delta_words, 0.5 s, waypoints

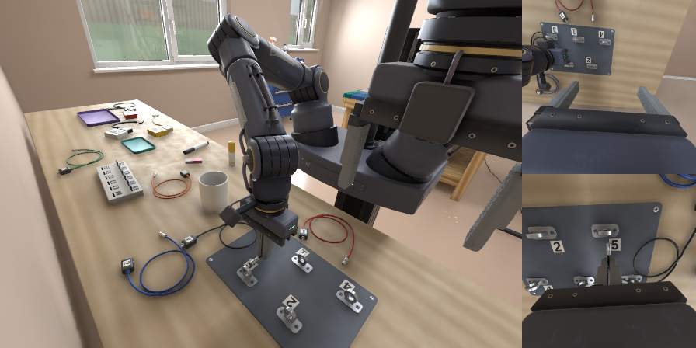R 28 392 343, 0 100 0, -73 0 68, 2. L 149 134 188, 0 100 0, 69 0 -72, 110. Base. Camera 426, 3 51 86, 100 -5 0

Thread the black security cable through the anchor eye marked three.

R left 2 near 7 ccw 2 close 2 B500500500
